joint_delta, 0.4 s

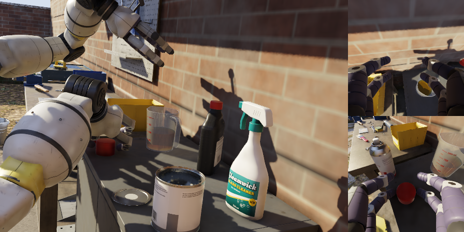R joints 62 0 -64 101 -108 63 -99, 492 373 54, -10 82 -57, 99 12 0, 72, tips 30 -49 234, 29 48 234, -29 48 234, -29 -49 234. L joints 121 82 -82 134 67 -99 156, 600 625 340, 74 34 -57, 41 -91 0, 100, tips 30 63 235, 29 -62 235, -29 -62 235, -29 63 235. Torso joints 549. Camera 872 -703 390, -14 97 -21, 98 16 10

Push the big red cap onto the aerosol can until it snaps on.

R499500498500498499500495t500505500i500496500m500496500r500505500 L500501500501500501500501t500501500i500500500m500500500r500500500
